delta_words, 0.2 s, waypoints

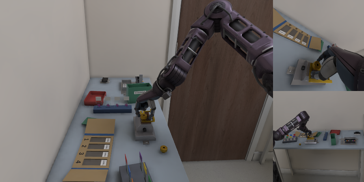R 41 387 633, 0 100 -1, -94 1 34, 21, tips 13 16 104, 13 62 105, 5 36 62, -8 34 55, -18 33 49. Base. Camera 476, 1 41 91, 100 -3 0

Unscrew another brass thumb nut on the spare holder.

R left 2 up 1 away 1 cw 33 close 6t500504500i500495500m500500501r500500500l501500501 B500500500
